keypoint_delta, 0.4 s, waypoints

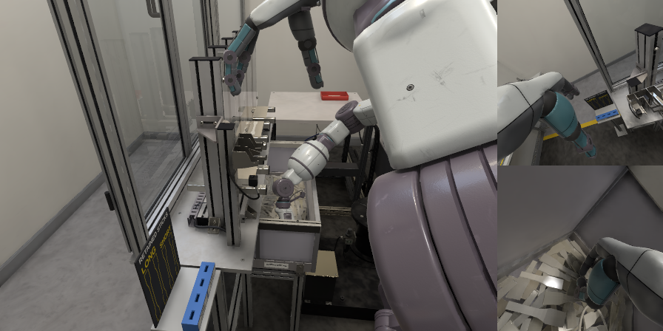R 137 961 959, -13 99 5, 15 7 -99, 0, tips 24 46 133, 27 70 135, 9 55 81. L 45 132 522, 0 100 0, 100 0 4, 119, tips 21 14 152, 30 -130 154, 6 -130 154. Base. Camera 984, -1 50 87, 100 3 0

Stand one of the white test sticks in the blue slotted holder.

R500444501500500504501500495t500503499i500498500m500500500 L500500500 B500500500
